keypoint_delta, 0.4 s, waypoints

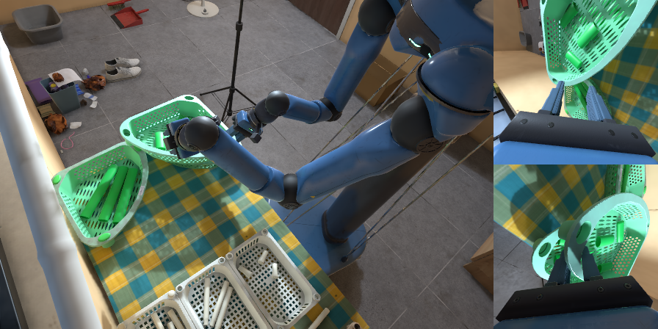R 32 787 659, -62 78 -8, -77 -63 -10, 25. L -129 674 543, -41 77 48, 39 63 -67, 44. Base. Camera 922, 10 81 58, 99 -13 0

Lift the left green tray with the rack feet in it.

R501501501480483501518514507 L453508560491499490572524515 B500500500
